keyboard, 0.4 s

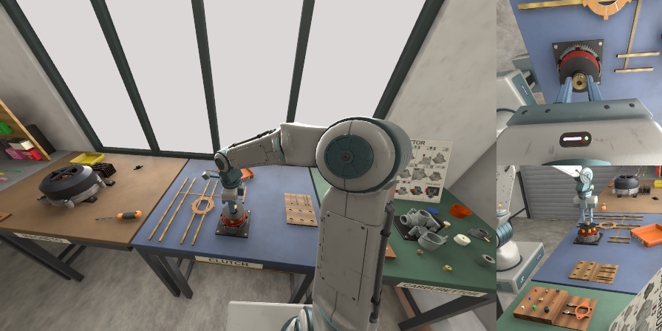R -59 512 423, 0 100 0, 10 0 100, 27. Base. Camera 618, 0 60 80, 100 0 0

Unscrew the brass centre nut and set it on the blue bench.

> q48 x10
